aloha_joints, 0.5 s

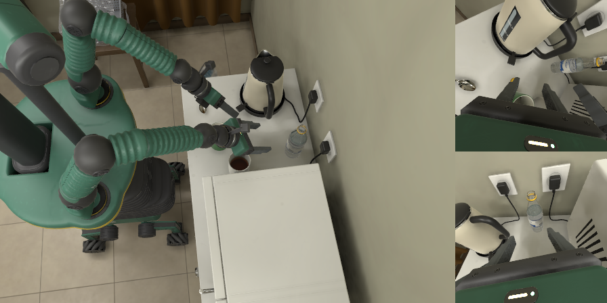R joints 8 21 26 109 132 -7 41, 632 -47 197, 70 21 -69, 29 -96 0, 80. L joints -8 10 5 124 -3 10 54, 538 87 152, 57 -14 -81, 47 -75 46, 58. Torso joints 608. Base. Camera 479 -532 1358, 3 36 -93, 100 -8 0
[-0.143, 0.181, 0.088, 2.168, -0.056, 0.168, 0.941, 0.53, 0.135, 0.358, 0.446, 1.906, 2.309, -0.130, 0.716, 0.73, 0.608, 0.000, 0.000, 0.000]

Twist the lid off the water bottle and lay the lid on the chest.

done
